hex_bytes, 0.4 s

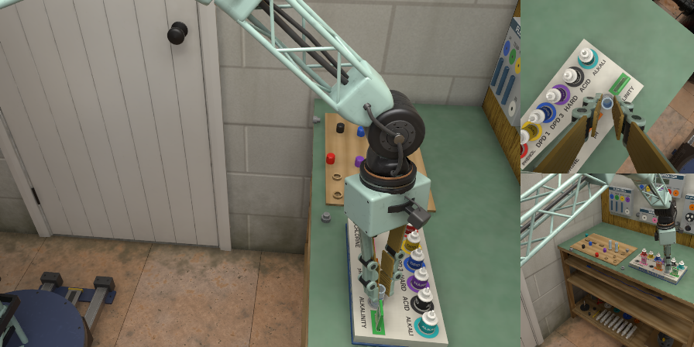R 224 740 556, 7 99 -15, -91 0 -41, 21. Camera 821, 0 64 77, 100 0 0

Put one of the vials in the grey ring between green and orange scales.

7FE8027FA800800800CB4
